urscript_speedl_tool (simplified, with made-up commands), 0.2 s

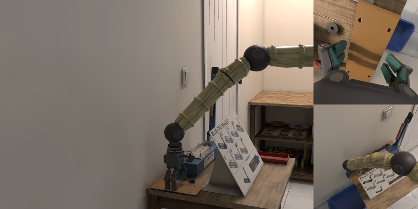R 62 667 1579, 1 100 1, -43 1 -90, 101. Base. Camera 691, -1 19 98, 100 3 0

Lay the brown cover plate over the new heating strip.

speedl(in_tool([-0.006, -0.001, 0.048, 0.00, 0.00, 0.00]), a=5)
rq_move(24)
set_base([0.000, 0.000, 0.00])
